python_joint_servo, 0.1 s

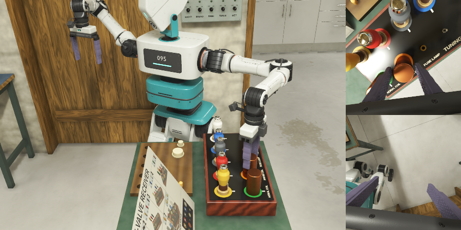R joints 24 126 10 118 -42 102 -151, 255 -359 1145, 0 0 -100, 0 -100 0, 128. L joints 118 78 -113 85 -85 94 91, 426 534 944, 0 0 -100, -100 8 0, 62. Torso joints 325. Base. Camera 1425 816 1724, -74 -45 -50, -49 87 -5
right.servo_j([0.412, 2.206, 0.176, 2.067, -0.734, 1.772, -2.637])
right.gripper.move(0.128)
left.servo_j([2.052, 1.367, -1.981, 1.477, -1.487, 1.637, 1.584])
left.gripper.move(0.062)
torso.move(0.325)
base.move(0.000, 0.000, 0.000)

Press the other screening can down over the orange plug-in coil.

left.servo_j([2.052, 1.366, -1.979, 1.470, -1.482, 1.641, 1.580])
left.gripper.move(0.064)
